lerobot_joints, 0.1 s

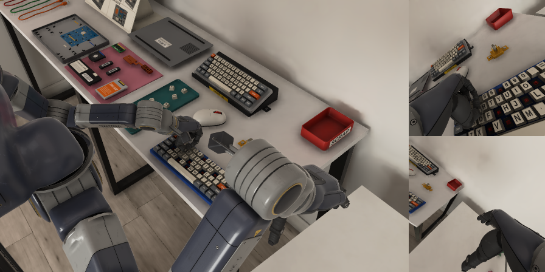R joints 96 76 -39 99 85 -105 -6, 331 -489 367, 0 0 -100, 100 0 0, 96, tips 15 -12 123, 21 106 124, 4 106 125, -13 107 122, -28 104 102. L joints 12 31 -66 87 -4 -80 61, 497 4 23, 2 -1 -100, -100 -9 -2, 0, tips 17 -39 105, 20 -50 106, 7 -44 68, -10 -41 61, -22 -40 55. Torso joints 622. Base. Camera -2 -676 920, 44 55 -71, 74 -67 -5
{"right_j1.pos": 96.3, "right_j2.pos": 76.3, "right_j3.pos": -38.7, "right_j4.pos": 99.3, "right_j5.pos": 85.0, "right_j6.pos": -105.2, "right_j7.pos": -5.6, "right_grip.pos": 100, "right_thumb_x.pos": 14.9, "right_thumb_y.pos": -12.0, "right_thumb_z.pos": 123.1, "right_index_x.pos": 21.1, "right_index_y.pos": 105.6, "right_index_z.pos": 124.2, "right_middle_x.pos": 3.9, "right_middle_y.pos": 106.3, "right_middle_z.pos": 125.3, "right_ring_x.pos": -12.6, "right_ring_y.pos": 106.7, "right_ring_z.pos": 121.6, "right_little_x.pos": -28.1, "right_little_y.pos": 104.4, "right_little_z.pos": 102.2, "left_j1.pos": 12.0, "left_j2.pos": 31.3, "left_j3.pos": -65.8, "left_j4.pos": 86.7, "left_j5.pos": -3.9, "left_j6.pos": -79.7, "left_j7.pos": 60.7, "left_grip.pos": 0, "left_thumb_x.pos": 17.0, "left_thumb_y.pos": -39.4, "left_thumb_z.pos": 104.6, "left_index_x.pos": 19.6, "left_index_y.pos": -50.4, "left_index_z.pos": 105.7, "left_middle_x.pos": 6.7, "left_middle_y.pos": -43.9, "left_middle_z.pos": 68.5, "left_ring_x.pos": -9.6, "left_ring_y.pos": -41.0, "left_ring_z.pos": 60.7, "left_little_x.pos": -21.7, "left_little_y.pos": -40.4, "left_little_z.pos": 55.2, "t1.pos": 621.8, "forward.pos": 0.0, "left.pos": 0.0, "turn_left.pos": 0.0}

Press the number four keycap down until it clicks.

{"right_j1.pos": 96.0, "right_j2.pos": 76.5, "right_j3.pos": -38.8, "right_j4.pos": 98.9, "right_j5.pos": 84.9, "right_j6.pos": -105.1, "right_j7.pos": -5.5, "right_grip.pos": 100, "right_thumb_x.pos": 14.9, "right_thumb_y.pos": -12.0, "right_thumb_z.pos": 123.1, "right_index_x.pos": 21.1, "right_index_y.pos": 105.6, "right_index_z.pos": 124.3, "right_middle_x.pos": 3.9, "right_middle_y.pos": 106.3, "right_middle_z.pos": 125.3, "right_ring_x.pos": -12.6, "right_ring_y.pos": 106.7, "right_ring_z.pos": 121.6, "right_little_x.pos": -28.2, "right_little_y.pos": 104.3, "right_little_z.pos": 102.2, "left_j1.pos": 11.6, "left_j2.pos": 31.0, "left_j3.pos": -66.1, "left_j4.pos": 84.9, "left_j5.pos": -3.9, "left_j6.pos": -78.9, "left_j7.pos": 61.1, "left_grip.pos": 1, "left_thumb_x.pos": 17.7, "left_thumb_y.pos": -41.5, "left_thumb_z.pos": 105.4, "left_index_x.pos": 19.5, "left_index_y.pos": -48.8, "left_index_z.pos": 106.6, "left_middle_x.pos": 6.6, "left_middle_y.pos": -43.8, "left_middle_z.pos": 68.8, "left_ring_x.pos": -9.6, "left_ring_y.pos": -41.1, "left_ring_z.pos": 60.5, "left_little_x.pos": -21.0, "left_little_y.pos": -39.6, "left_little_z.pos": 55.8, "t1.pos": 620.8, "forward.pos": 0.0, "left.pos": 0.0, "turn_left.pos": 0.0}
